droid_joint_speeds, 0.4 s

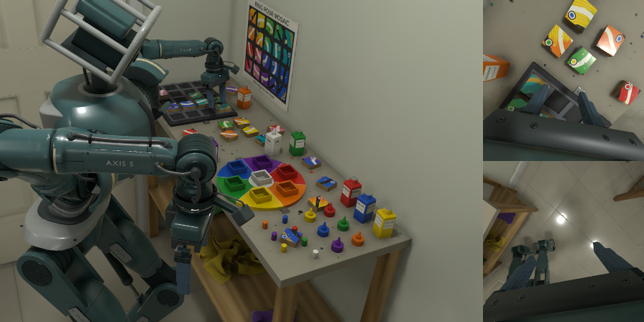R joints 1 130 6 102 131 -88 13, 361 -411 300, 0 0 -100, 0 -100 0, 110. L joints 93 120 -95 87 -85 83 -60, 179 673 74, 13 -6 -99, -45 -89 -1, 57. Torso joints 328. Base. Camera 513 -1056 923, -11 84 -53, 98 17 7

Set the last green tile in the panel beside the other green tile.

[0.01, -0.01, -0.01, 0.01, -0.01, 0.01, 0.01, 0.00, 0.06, -0.16, -0.17, 0.18, 0.10, -0.04, -0.60, 0.48, 0.004, 0.000, 0.000, 0.000]
